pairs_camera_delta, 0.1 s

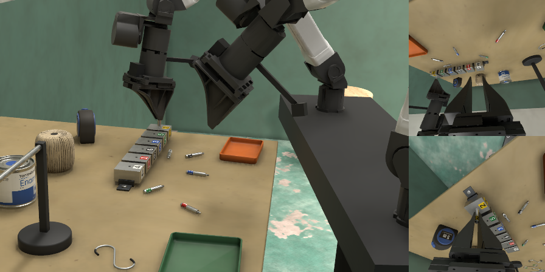R -101 -48 1376, -18 96 21, 66 27 -70, 7. L 21 -27 1073, -63 64 44, -33 29 -90, 23. Camera 461, 4 -95 -32

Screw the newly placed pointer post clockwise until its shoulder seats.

R: rotation rx=-1.2 ry=+23.4 rz=+8.0 grip=-7 | L: position x=+0 y=+0 z=+0 rotation rx=-0.1 ry=+0.0 rz=-0.1
